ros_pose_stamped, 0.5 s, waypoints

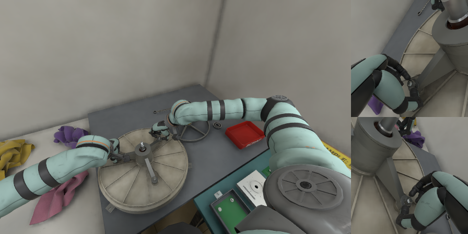R 475 -191 67, -1 -1 -100, 75 66 -2, 12, tips 14 22 90, 14 57 91, 5 36 60. L 474 -6 68, 0 1 -100, -95 32 1, 11, tips 15 -23 90, 14 -56 92, 6 -36 58. Base. Head -30 38. Camera 115 -43 560, 62 -39 -68, -49 -87 4
right_pose: {position: {x: 0.4747, y: -0.1906, z: 0.0666}, orientation: {x: -0.409, y: -0.912, z: 0.009, w: 0.004}}
right_gripper: {position: 0.0119}
right_thumb: {thumb_x: 0.0143, thumb_y: 0.0223, thumb_z: 0.0903}
right_index: {index_x: 0.0142, index_y: 0.0572, index_z: 0.0914}
right_middle: {middle_x: 0.0055, middle_y: 0.0364, middle_z: 0.0599}
left_pose: {position: {x: 0.4741, y: -0.0065, z: 0.0680}, orientation: {x: -0.582, y: 0.813, z: 0.005, w: 0.002}}
left_gripper: {position: 0.0108}
left_thumb: {thumb_x: 0.0146, thumb_y: -0.0227, thumb_z: 0.0902}
left_index: {index_x: 0.0142, index_y: -0.0560, index_z: 0.0922}
left_middle: {middle_x: 0.0058, middle_y: -0.0364, middle_z: 0.0578}
base: {forward: 0.0000, left: 0.0000, turn_left: 0.000}
head: {pan: -0.517, tilt: 0.666}

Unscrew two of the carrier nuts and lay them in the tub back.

right_pose: {position: {x: 0.4755, y: -0.1915, z: 0.0674}, orientation: {x: -0.833, y: -0.553, z: 0.002, w: 0.001}}
right_gripper: {position: 0.0043}
right_thumb: {thumb_x: 0.0145, thumb_y: 0.0275, thumb_z: 0.0907}
right_index: {index_x: 0.0143, index_y: 0.0513, index_z: 0.0914}
right_middle: {middle_x: 0.0055, middle_y: 0.0364, middle_z: 0.0621}
left_pose: {position: {x: 0.4766, y: -0.0091, z: 0.0684}, orientation: {x: -0.064, y: 0.998, z: 0.001, w: 0.001}}
left_gripper: {position: 0.0035}
left_thumb: {thumb_x: 0.0146, thumb_y: -0.0279, thumb_z: 0.0901}
left_index: {index_x: 0.0154, index_y: -0.0508, index_z: 0.0915}
left_middle: {middle_x: 0.0048, middle_y: -0.0364, middle_z: 0.0619}
base: {forward: 0.0000, left: 0.0001, turn_left: 0.000}
head: {pan: -0.519, tilt: 0.665}
